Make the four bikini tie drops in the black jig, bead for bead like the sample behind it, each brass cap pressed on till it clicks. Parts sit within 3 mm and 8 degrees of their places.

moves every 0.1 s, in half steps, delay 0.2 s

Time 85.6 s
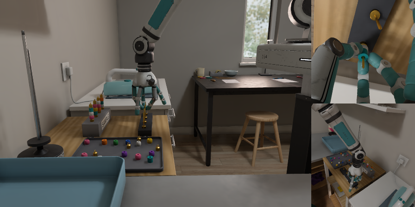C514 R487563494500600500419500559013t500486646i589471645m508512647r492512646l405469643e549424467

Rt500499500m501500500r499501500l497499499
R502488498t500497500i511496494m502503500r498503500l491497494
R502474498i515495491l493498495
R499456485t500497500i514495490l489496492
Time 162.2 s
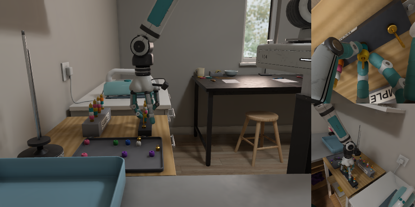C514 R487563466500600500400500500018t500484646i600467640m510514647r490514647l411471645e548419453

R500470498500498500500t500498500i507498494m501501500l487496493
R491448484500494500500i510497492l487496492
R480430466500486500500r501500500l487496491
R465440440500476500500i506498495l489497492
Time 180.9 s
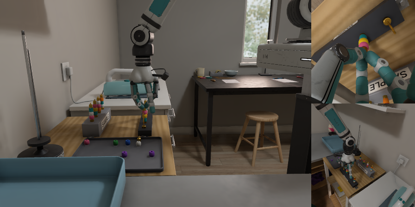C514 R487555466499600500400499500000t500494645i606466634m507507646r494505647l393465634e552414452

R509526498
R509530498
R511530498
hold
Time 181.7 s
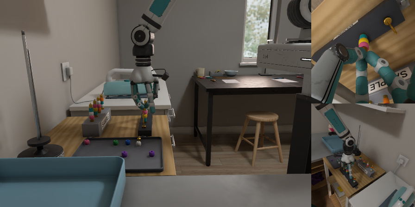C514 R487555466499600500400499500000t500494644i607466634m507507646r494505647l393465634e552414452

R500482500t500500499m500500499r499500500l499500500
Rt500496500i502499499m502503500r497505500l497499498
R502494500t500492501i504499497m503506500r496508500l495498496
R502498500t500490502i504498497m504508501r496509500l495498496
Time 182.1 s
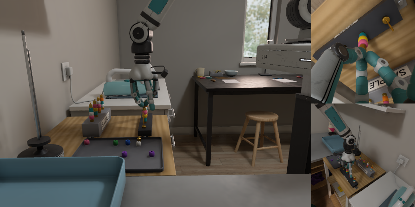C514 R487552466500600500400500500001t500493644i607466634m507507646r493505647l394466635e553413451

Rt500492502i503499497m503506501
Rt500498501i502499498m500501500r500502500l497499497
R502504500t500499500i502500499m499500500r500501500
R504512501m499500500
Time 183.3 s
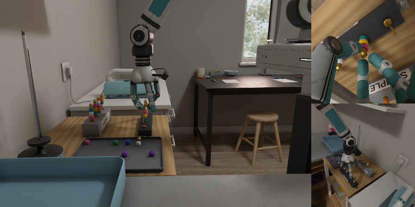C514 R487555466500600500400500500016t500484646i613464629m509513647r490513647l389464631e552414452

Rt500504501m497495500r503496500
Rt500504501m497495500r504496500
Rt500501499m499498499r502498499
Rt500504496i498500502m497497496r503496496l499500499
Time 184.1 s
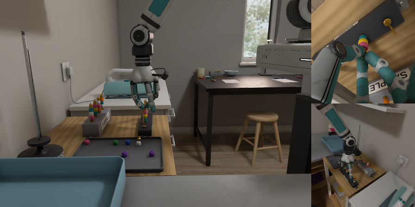C514 R487554466500600500400500500004t500490645i611464631m507507646r493507646l391465632e552414452

Rm496496497
Ri495502504l498499499
Ri496501503
R502496500t500502499i498501501m497498498r503498498l498499499
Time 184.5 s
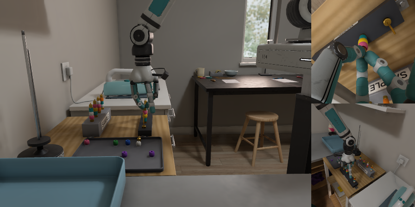C514 R487554466500600500400500500002t500491645i603466637m506506647r493506646l397467638e552414452

R500486500t500501500i501500499m499500500r501500500l501501501
R500482500t500499500i503499498m500501500r500501500
Rt500495501i506498495m502505501r498504501l498499498
R502496500t500491501i508497494m504507500r497507500l494498495
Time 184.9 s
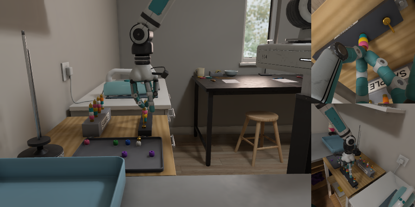C514 R487553466500600500400500500001t500492645i601467638m506506646r493506646l396466637e552414452

Rt500492501i508497494m504507500r497507500l493497494
Rm503505500l493498494
R500496500i503499497
R492490490l497499497
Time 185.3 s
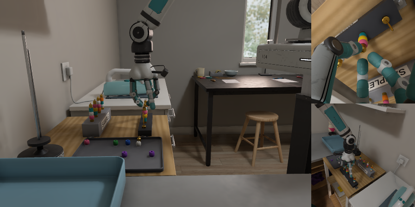C514 R487552466500600500400500500016t500483646i611464631m510512646r490512646l391465633e553413451

R476484479m500501500r500501500
R453488458500502500500i504499496
R430496440t500501500i503499497m499499500r501499500
R414500426500504500500t500502499m498498499r501499499
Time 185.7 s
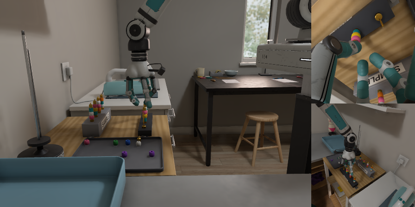C514 R484550464500600500400500500019t500483646i609464632m511514647r489514646l389464631e553413450

R405500421t500505498i500500499m497496498r503496498l501500500
R404500416500504502500t500500501i503499497m499500500r501500500l498499498
R404504418500506502500t500502499i503499498m499498499r501498499l498499498
R411522424t500498501i505499496m501501501r499501501l496499496
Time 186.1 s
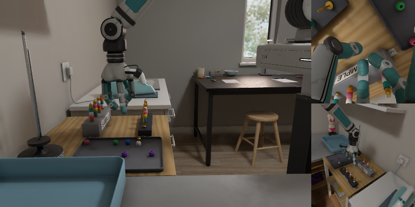C514 R466550449501600500400501503015t500485645i609464633m509512646r491513646l390464632e544422443

R421540434498502502500l496499497
R446542453498502502500
R468534474500502502500
R486516489
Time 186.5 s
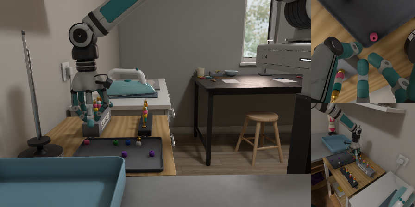C514 R445556430501600500400501506015t500484646i612464630m509512646r491513646l389464631e534440435

R496504497
hold
hold
hold
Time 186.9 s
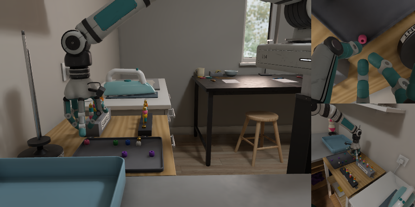C514 R442560428500600500400500507016t500484646i613464629m509513646r491513646l387463629e531448433

hold
hold
R501498504
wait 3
R504510501
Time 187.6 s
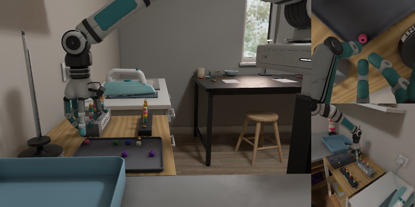C514 R442560428500600500400500507016t500484646i613464629m509513646r491513646l387463629e531448433

R504524501
R502536500
R502540500
R502534500
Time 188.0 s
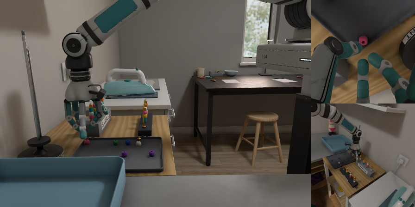C514 R442562428500600500400500507016t500484646i613464629m509513646r491513646l387463629e531449433

R502524502
R502512502
R504506503
R504502501
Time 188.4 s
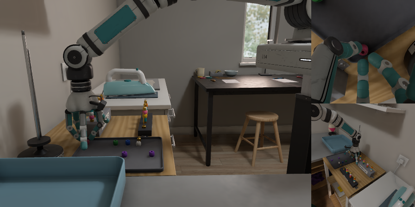C514 R442570428500600500400500506016t500484646i613464629m509513646r491513646l387463629e529455433

R508500500
R515498499
R520498500
R522498500
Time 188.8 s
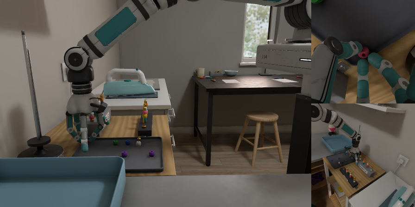C514 R442571428500600500400500507016t500484646i613464629m509513646r491513646l387463629e529455433

R522496500
R516498499
R510498500t500498500m501502500r499502500
R502498502t500497500m502503500r498503500
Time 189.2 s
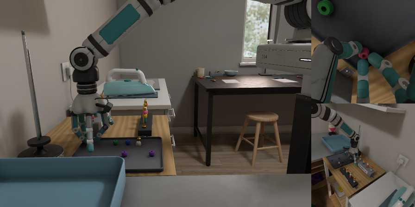C514 R447571428500600500400500507016t500484646i613464629m509513646r491513646l387463629e531450433

R495498503
hold
hold
hold
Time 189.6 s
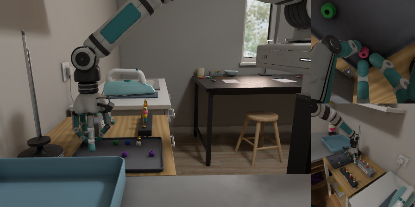C514 R447571428500600500400500506021t500481646i613464629m511515646r489515646l387463629e531450433

R502502500
R502506500t500501500m499499500r500499500
R502508500t500504500m497496500r502497500
R502504500
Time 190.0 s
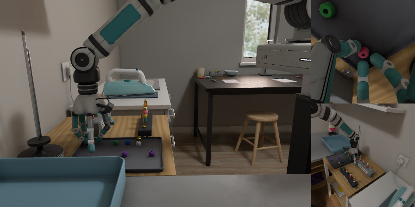C514 R447571428500600500400500507022t500481646i613464629m511516646r489516646l387463629e531450433

R502502500t500504500r503497500
Rt500501499m499499499r501499499l501500501
Rt500504498i498500502m498497498r502497498l504501504
Rt500505497i494502505m497496497r502497498l506502505
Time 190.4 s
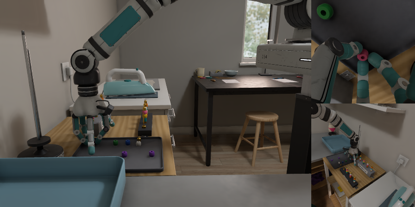C514 R447573428500600500400500507015t500485646i613464629m509513647r490513646l387463629e530451433

Rl506502505
Ri494502505m497496498r502497498l506502505
R504496503t500505498i494502505r503497498l506502505
R511486508i494502505l506502505
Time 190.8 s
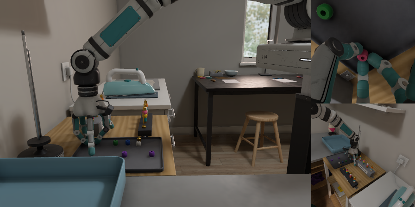C514 R447573428500600500400500507013t500486646i608465634m508512646r491512646l392465634e530451433

R522470514i494502504l506502504
R542446526500498500500t500505497i495501503m497495497r502496498l506502504
R564426539500496500500i496501503l505502503
R580414550500496500500t500506497i495502503m496495497r503496498l506502503
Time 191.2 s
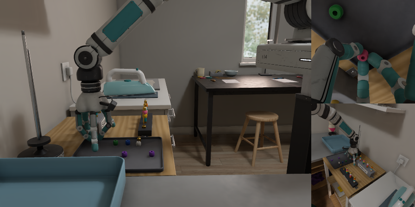C514 R450569430500600500400500506013t500486646i600468640m509512646r491512645l400467640e531447433

R591418556500496500500i496501502r504495497
R596438559500496498500i499500500l505502502
R595460559500496498500t500506496i498500501l505502502
R583482553500496498500i497501502
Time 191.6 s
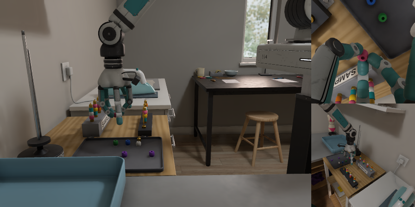C514 R468552440499600500400499503013t500486646i595469643m508512646r491512646l407470643e543424438

R571494544500496498500
R551500530
R531498518
R515498507t500506497i501500499m496494496
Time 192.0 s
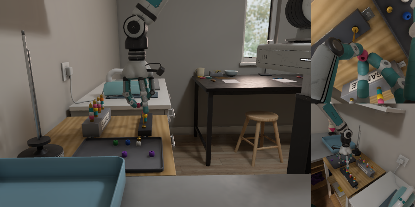C514 R484549451500600500400500500013t500486645i593470644m508512646r491512645l411471645e553412444

R506498503
hold
Ri498501501m496495497
R500500500
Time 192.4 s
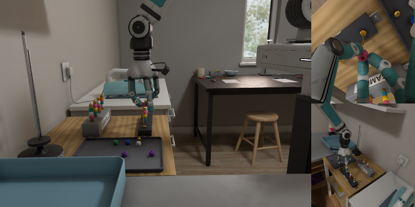C514 R487549452500600500400500500012t500486645i593470644m508511646r491512645l411471645e555410445

R500508500
R502518500
R502520500
R502520500
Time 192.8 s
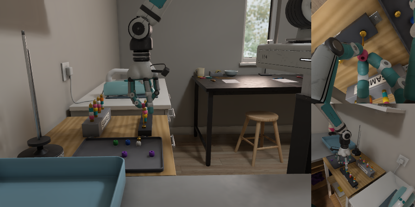C514 R487550452500600500400500500013t500486645i591471645m508511646r491512645l411471645e554411445

R502518500
R502516500
R502522500
R502528500
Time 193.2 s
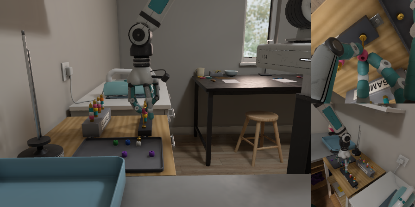C514 R487555452500600500400500500013t500486645i591471645m508511646r491512645l411471645e552413445

R502530502
R502530502
R502528500
R502528500t500505498i499500500m497496498r502497498
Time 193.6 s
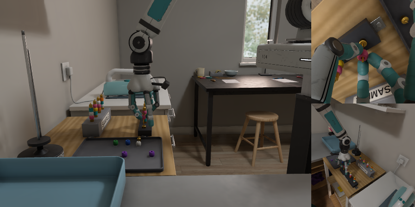C514 R487561452500600500400500500013t500486645i591471645m508511646r491512645l411471645e549416445

R502518500t500502499m499499499r501499499
R502510500t500499500i501500500m500501500r500501500
Ri501500500
Rt500499500m501501500r499501500
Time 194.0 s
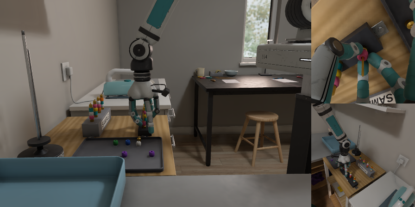C514 R487566452500600500400500500014t500486646i590471645m509512646r491512646l411471645e546420446

Rt500499500
Rt500498500i501500499m502502500r499502500l498499499
Rr499501500
R501484494t500498500i511496494m502502500r499501500l490497494
R499468484500502500500t500498500i515495491r499501500l484495491
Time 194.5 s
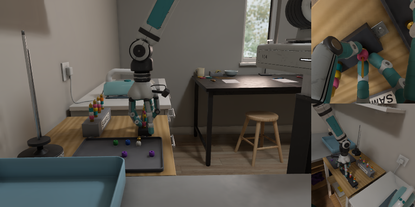C514 R487567452500600500400500500017t500484646i591471645m510513646r490514646l411471645e546420446

R497464455500510500500t500498501i515495489r499501501l486495491
R494470424500516500500t500499501i512496490l485495489
R492482403500520500500i505498496
R492494395498522500500i504498496l494498495
